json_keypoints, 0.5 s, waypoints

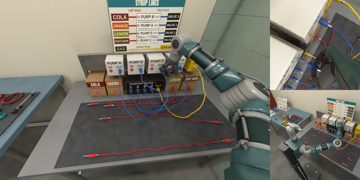R 671 -245 224, 25 60 -76, 3 -79 -61, 4, tips 18 33 107, 18 59 109, 7 45 63, -10 43 56, -22 41 51. Base. Head -6 41. Camera 137 -11 568, 75 -8 -66, -10 -99 0
{"arm": {"points": [641.5, -317.3, 315.8, 670.9, -235.9, 231.8, 671.6, -255.0, 217.0], "thumb": [18.1, 32.8, 107.2], "index": [18.4, 59.3, 108.7], "middle": [6.7, 44.7, 63.2], "ring": [-9.9, 43.2, 55.6], "little": [-21.7, 41.4, 51.1]}, "base": [0.0, 0.0, 0.000], "head": [-0.104, 0.716]}

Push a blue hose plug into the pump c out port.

{"arm": {"points": [647.4, -317.8, 315.9, 676.9, -238.1, 230.6, 677.5, -253.9, 218.4], "thumb": [19.5, 55.8, 93.0], "index": [23.2, 36.2, 91.3], "middle": [6.7, 44.5, 63.6], "ring": [-10.0, 43.5, 55.3], "little": [-21.3, 41.4, 51.1]}, "head": [-0.104, 0.717]}
